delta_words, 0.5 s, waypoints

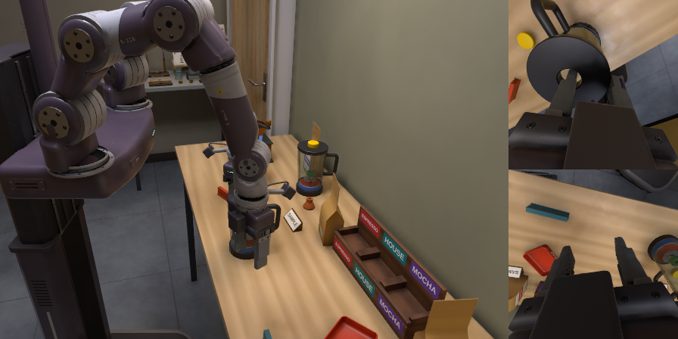R -2 546 668, -1 100 0, -63 -1 78, 60. L -29 560 906, 0 100 0, -48 0 -88, 45. Base. Camera 746, 1 46 89, 100 -1 0

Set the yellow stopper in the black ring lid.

R right 0 tipaway 0 L down 1 open 15 B500500500
